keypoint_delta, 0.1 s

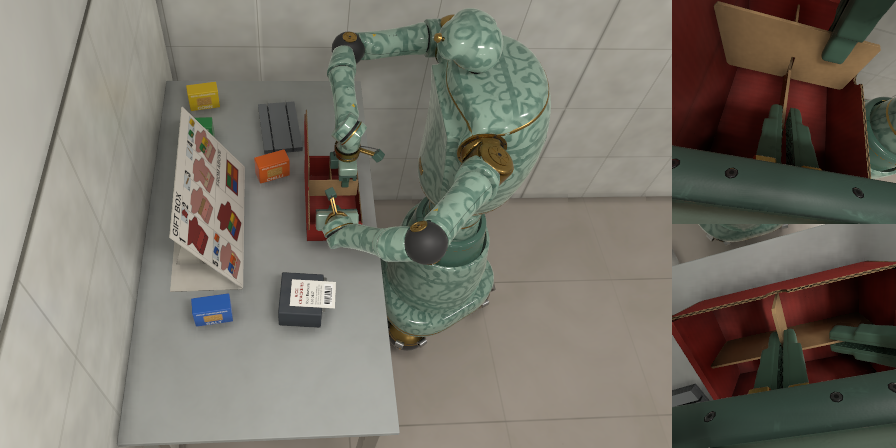R 101 1389 1092, 2 100 0, 6 -1 -100, 2. L 73 1431 1024, -4 62 78, 100 0 5, 7. Base. Camera 2352, 5 83 56, 100 -5 0

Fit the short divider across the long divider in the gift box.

R500505500499501495499501504 L500500500504500501496500500
